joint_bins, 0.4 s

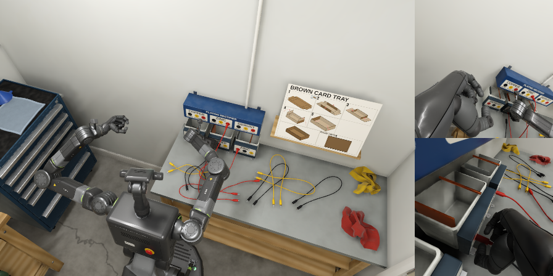R joints 106 7 -110 62 -111 92 -28, 670 -108 45, 40 8 -91, 4 -100 -7, 10, tips 18 30 106, 18 65 108, 6 44 73, -10 39 63, -21 40 58. L joints 142 88 -92 123 -78 55 -93, 429 261 372, 31 -85 -42, -94 -34 0, 10, tips 17 -29 107, 18 -65 108, 6 -43 74, -10 -40 66, -21 -39 60. Torso joints 196. Base. Camera -362 -449 1602, 56 20 -81, 32 -95 -1

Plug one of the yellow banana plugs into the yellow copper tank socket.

146 152 132 190 126 134 142 25 128 128 128 128 128 128 128 128 129 128 129 130 128 128 128 128 128 128 128 128 128 128 26 128 128 128 128 128 128 128 128 128 128 128 128 128 128 128 128 128 128 128
